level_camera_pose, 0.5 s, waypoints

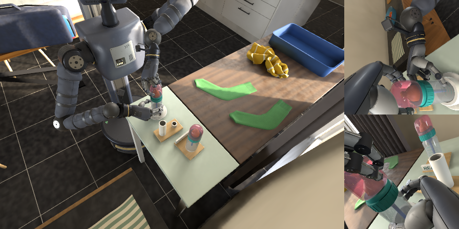R -50 748 563, 55 37 75, 80 0 -60, 52, tips 15 13 124, 24 80 126, 6 79 125, -10 43 56, -22 41 51. L -47 645 572, 42 87 -26, 54 0 84, 49, tips 15 -14 124, 24 -79 125, 6 -78 125, -10 -42 56, -22 -42 51. Base. Camera 825, 4 83 56, 100 -5 0
R488687391555537575580500440052t500500500i500500500m500500500r500500500l500500500 L488661393542587474554500584049t500500500i500500500m500500500r500500500l500500500 B500500500

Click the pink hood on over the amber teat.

R488687391555537575580501440036t502520497i499489499m501489498 L488664393542587474554500584035t504457486i498524495m499523492
